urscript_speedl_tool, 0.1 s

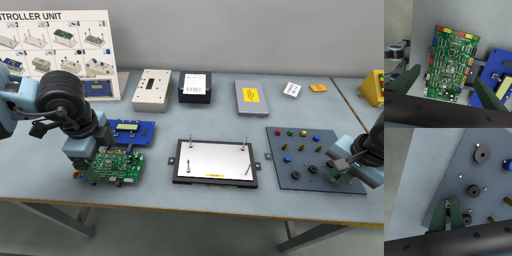R 377 469 219, 1 100 0, -58 0 81, 10. L -232 430 258, 0 100 -1, 6 1 100, 104. Base. Head 4 50. Camera 1291, 0 77 64, 100 0 0

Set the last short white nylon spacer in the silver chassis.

speedl(in_tool([-0.004, 0.003, -0.035, 0.00, 0.00, 0.00]), a=5) # right
rq_move(255) # right
speedl(in_tool([0.000, 0.000, 0.000, 0.00, 0.00, 0.00]), a=5) # left
rq_move(14) # left
set_base([0.000, 0.000, 0.00])
set_head([0.00, 0.00])
